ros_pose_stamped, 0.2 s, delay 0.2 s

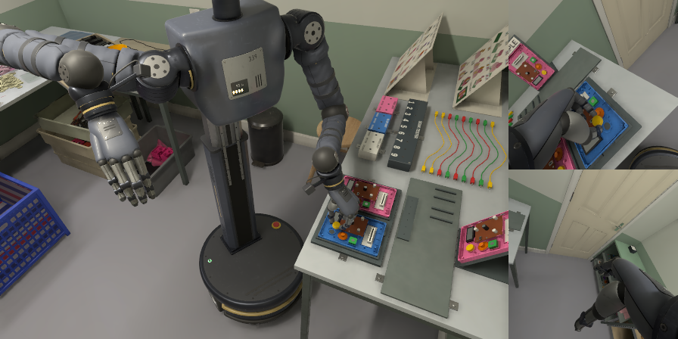R 330 -370 1266, 0 0 -100, 100 0 0, 96, tips 15 -12 123, 21 106 124, 4 106 125, -13 107 122, -28 104 102. L 417 113 864, -13 -8 -99, -94 -31 15, 9, tips 15 -30 124, 16 -64 126, 7 -44 70, -10 -41 62, -21 -40 56. Base. Camera 900 -399 1740, -65 33 -68, 51 86 -7
right_pose: {position: {x: 0.3299, y: -0.3703, z: 1.2656}, orientation: {x: -0.707, y: -0.707, z: 0.000, w: 0.000}}
right_gripper: {position: 0.0960}
right_thumb: {thumb_x: 0.0149, thumb_y: -0.0120, thumb_z: 0.1231}
right_index: {index_x: 0.0211, index_y: 0.1057, index_z: 0.1242}
right_middle: {middle_x: 0.0040, middle_y: 0.1063, middle_z: 0.1253}
right_ring: {ring_x: -0.0125, ring_y: 0.1067, ring_z: 0.1216}
right_little: {little_x: -0.0282, little_y: 0.1044, little_z: 0.1022}
left_pose: {position: {x: 0.4170, y: 0.1127, z: 0.8636}, orientation: {x: 0.809, y: -0.582, z: -0.029, w: 0.073}}
left_gripper: {position: 0.0085}
left_thumb: {thumb_x: 0.0150, thumb_y: -0.0301, thumb_z: 0.1245}
left_index: {index_x: 0.0155, index_y: -0.0637, index_z: 0.1257}
left_middle: {middle_x: 0.0066, middle_y: -0.0436, middle_z: 0.0697}
left_ring: {ring_x: -0.0095, ring_y: -0.0408, ring_z: 0.0623}
left_little: {little_x: -0.0212, little_y: -0.0402, little_z: 0.0563}
base: {forward: 0.0000, left: 0.0000, turn_left: 0.000}

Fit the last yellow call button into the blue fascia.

right_pose: {position: {x: 0.3304, y: -0.3700, z: 1.2656}, orientation: {x: -0.707, y: -0.707, z: 0.000, w: 0.000}}
left_pose: {position: {x: 0.4069, y: 0.1074, z: 0.8477}, orientation: {x: 0.807, y: -0.584, z: -0.030, w: 0.076}}
left_gripper: {position: 0.0000}
left_thumb: {thumb_x: 0.0152, thumb_y: -0.0346, thumb_z: 0.1235}
left_index: {index_x: 0.0160, index_y: -0.0593, index_z: 0.1247}
left_middle: {middle_x: 0.0066, middle_y: -0.0435, middle_z: 0.0695}
left_ring: {ring_x: -0.0096, ring_y: -0.0410, ring_z: 0.0622}
left_little: {little_x: -0.0210, little_y: -0.0402, little_z: 0.0562}
